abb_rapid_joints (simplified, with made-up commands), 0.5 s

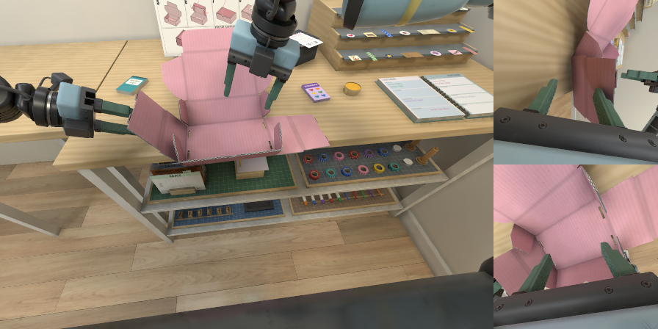R joints 149 23 -105 86 -67 71 -107, 584 -52 923, 12 25 -96, -22 -94 -27, 80. L joints 108 60 -70 96 -54 54 -165, 585 202 872, 21 -83 -52, -22 -56 80, 60. Torso joints 270. Base. Camera 228 -8 1162, 59 -7 -80, -11 -99 0
T_ROB_R: MoveAbsJ [149.4,23.0,-104.8,86.2,-66.5,70.8,-106.6], v10, fine, tool0;
T_ROB_R: g_MoveTo 80.2;
T_ROB_L: MoveAbsJ [107.6,59.5,-70.1,96.2,-54.4,53.8,-165.0], v10, fine, tool0;
T_ROB_L: g_MoveTo 60.3;
Set_torso [270.3];
Set_base [0.0,0.0,0.0];

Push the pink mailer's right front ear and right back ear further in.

T_ROB_R: MoveAbsJ [143.6,37.4,-101.1,92.1,-56.1,55.5,-87.4], v150, fine, tool0;
T_ROB_R: g_MoveTo 108.2;
T_ROB_L: MoveAbsJ [107.8,59.4,-70.1,96.0,-54.4,53.9,-164.8], v10, fine, tool0;
Set_torso [269.3];
Set_base [0.1,0.0,0.0];
